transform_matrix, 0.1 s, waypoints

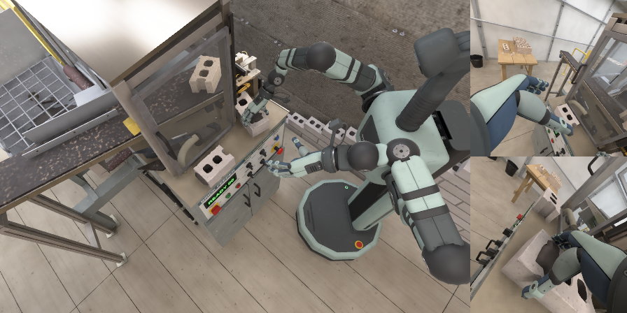R 508 -229 1042, 5 11 -99, 86 50 10, 81, tips 13 -18 99, 18 96 101, 4 94 103, -10 93 101. L 450 123 1386, 53 -71 -46, -76 -64 12, 81, tips 13 10 103, 18 -89 104, 3 -89 105, -11 -90 102. Camera 523 471 2043, 7 -46 -88, -100 1 -9
right matrix: -0.511 0.858 0.053 0.508 0.857 0.504 0.106 -0.229 0.064 0.099 -0.993 1.042; gripper: 0.081; thumb: 0.013 -0.018 0.099; index: 0.018 0.096 0.101; middle: 0.004 0.094 0.103; ring: -0.010 0.093 0.101
left matrix: 0.379 -0.756 0.534 0.450 -0.284 -0.644 -0.710 0.123 0.881 0.117 -0.459 1.386; gripper: 0.081; thumb: 0.013 0.010 0.103; index: 0.018 -0.089 0.104; middle: 0.003 -0.089 0.105; ring: -0.011 -0.090 0.102

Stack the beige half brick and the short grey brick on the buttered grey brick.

right matrix: -0.508 0.860 0.050 0.509 0.858 0.500 0.113 -0.230 0.072 0.100 -0.992 1.042; thumb: 0.013 -0.014 0.102; index: 0.018 0.094 0.102; middle: 0.004 0.088 0.105; ring: -0.010 0.092 0.101
left matrix: 0.378 -0.756 0.535 0.451 -0.284 -0.645 -0.710 0.123 0.881 0.116 -0.458 1.386
